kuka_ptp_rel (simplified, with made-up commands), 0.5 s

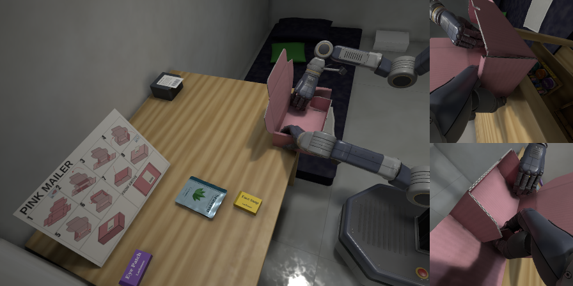R joints 19 36 -21 64 51 -84 -91, 560 -143 800, 25 3 -97, 4 100 4, 0, tips 19 43 122, 20 55 127, 5 52 124, -12 48 120, -27 47 109. L joints -3 21 1 80 37 -67 -103, 570 91 799, 60 4 -80, -4 100 2, 10, tips 12 -45 124, 20 -68 124, 4 -71 125, -12 -69 121, -27 -79 109. Torso joints 566. Base. Camera 474 750 1613, 34 -56 -76, -91 -38 -14

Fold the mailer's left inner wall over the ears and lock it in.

R: PTP_REL {A1 0.16, A2 -0.32, A3 0.00, A4 0.65, A5 -0.09, A6 -0.18, A7 0.10}
R: GRIP(0.1)
L: PTP_REL {A1 0.65, A2 3.34, A3 0.17, A4 0.15, A5 0.36, A6 -6.85, A7 3.61}
L: GRIP(24.6)
L: SET_thumb({thumb_x -1.2, thumb_y 25.0, thumb_z 2.3})
L: SET_index({index_x -0.2, index_y 4.5, index_z -0.2})
L: SET_middle({middle_x -0.1, middle_y 3.4, middle_z 0.1})
L: SET_little({little_x 0.1, little_y 7.5, little_z 0.0})
